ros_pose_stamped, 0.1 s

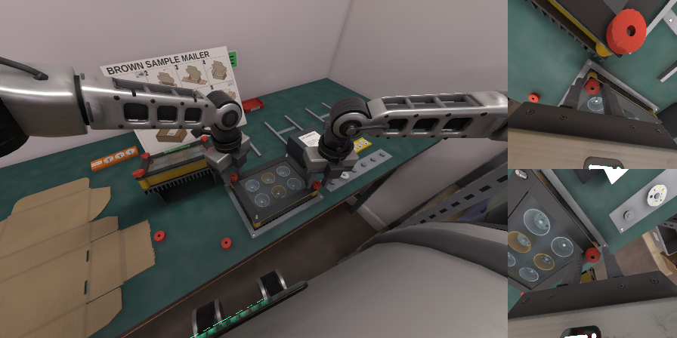R 297 -298 71, 0 0 -100, -31 -95 0, 36. L 412 -90 70, 0 -1 -100, 47 -88 0, 36. Base. Head -23 50. Camera 111 -30 458, 59 -25 -77, -39 -92 0
right_pose: {position: {x: 0.2972, y: -0.2978, z: 0.0706}, orientation: {x: 0.988, y: -0.157, z: -0.001, w: 0.000}}
right_gripper: {position: 0.0362}
left_pose: {position: {x: 0.4118, y: -0.0896, z: 0.0698}, orientation: {x: 0.970, y: 0.245, z: -0.001, w: 0.003}}
left_gripper: {position: 0.0357}
base: {forward: 0.0000, left: 0.0000, turn_left: 0.000}
head: {pan: -0.396, tilt: 0.871}

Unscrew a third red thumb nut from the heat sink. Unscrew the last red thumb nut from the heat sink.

right_pose: {position: {x: 0.2972, y: -0.2981, z: 0.0705}, orientation: {x: 0.912, y: -0.411, z: -0.001, w: 0.000}}
left_pose: {position: {x: 0.4118, y: -0.0896, z: 0.0698}, orientation: {x: 1.000, y: -0.015, z: -0.002, w: 0.002}}
base: {forward: -0.0001, left: 0.0000, turn_left: 0.000}
